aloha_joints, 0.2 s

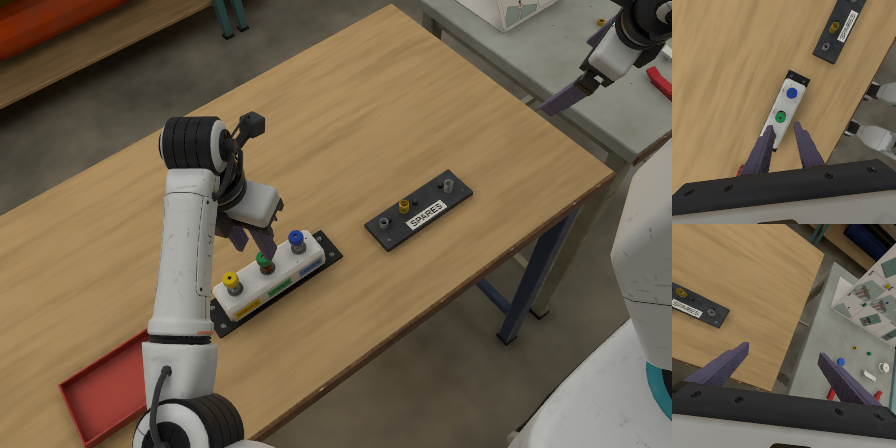R joints 70 70 -40 119 -107 107 23, 465 -384 203, 45 -15 -88, 20 -94 26, 128. L joints 88 28 -65 72 -98 106 -17, 568 175 154, 6 -8 -99, -86 -51 -1, 36. Torso joints 330. Base. Camera 126 289 860, 47 -27 -84, -61 -79 -9
[1.532, 0.484, -1.134, 1.258, -1.716, 1.857, -0.289, 0.28, 1.217, 1.219, -0.697, 2.084, -1.872, 1.864, 0.395, 1.00, 0.330, 0.000, 0.000, 0.000]

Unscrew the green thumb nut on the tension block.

[1.597, 0.379, -1.266, 1.076, -1.697, 1.851, -0.382, 0.28, 1.209, 1.225, -0.699, 2.085, -1.878, 1.856, 0.392, 1.00, 0.332, 0.000, 0.000, 0.000]
